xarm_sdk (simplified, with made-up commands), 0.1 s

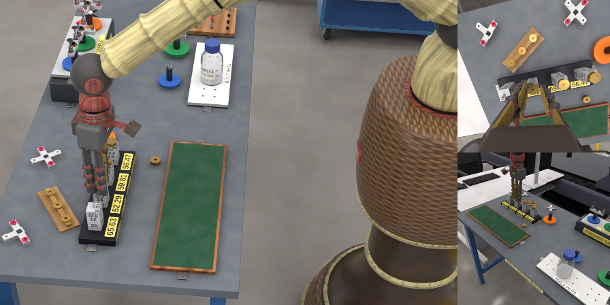R 788 198 88, 1 0 -100, -20 -98 -1, 30. Camera 529 1379 1231, -1 -75 -66, -100 -3 4
arm.set_servo_cartesian([787.9, 197.9, 88.3, -179.7, -0.6, -11.4])
arm.set_gripper_position(196)

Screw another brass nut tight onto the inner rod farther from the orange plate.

arm.set_servo_cartesian([789.0, 197.8, 89.2, -179.7, -0.6, 19.1])
